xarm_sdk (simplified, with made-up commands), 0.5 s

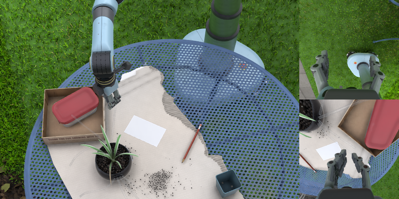R 388 -679 866, 3 2 -100, -92 -40 -3, 17. L 501 241 753, 0 0 -100, 0 -100 0, 104. Camera 1200 -826 2207, -49 18 -85, 36 93 -1
right.set_servo_cartesian([388.3, -678.8, 866.0, -178.2, 0.2, -66.4])
right.set_gripper_position(135)
left.set_servo_cartesian([500.7, 240.7, 752.6, -179.9, 0.1, 0.0])
left.set_gripper_position(850)

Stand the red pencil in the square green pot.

right.set_servo_cartesian([461.6, -563.2, 863.7, -176.3, 0.9, -58.0])
left.set_servo_cartesian([500.6, 240.8, 752.6, -180.0, 0.0, 0.0])
